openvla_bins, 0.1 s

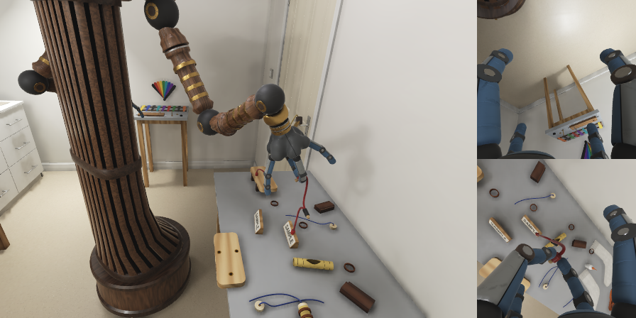R 199 55 827, 40 77 49, 18 46 -87, 10, tips 0 -14 178, 115 0 177, 0 15 178, -115 0 177. L -761 -275 1696, -12 68 72, -92 20 -35, 195, tips 0 110 179, 110 0 179, 0 -110 179, -110 0 179. Base. Camera 757, 6 -89 -45

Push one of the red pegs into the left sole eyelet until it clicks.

129 126 131 128 127 128 0 128 128 128 128 128 128 128 128 128 128 128 128 128 128 128 128 128 128 255 128 128 128 128 128 128 128 128 128 128 128 128 127 127 128
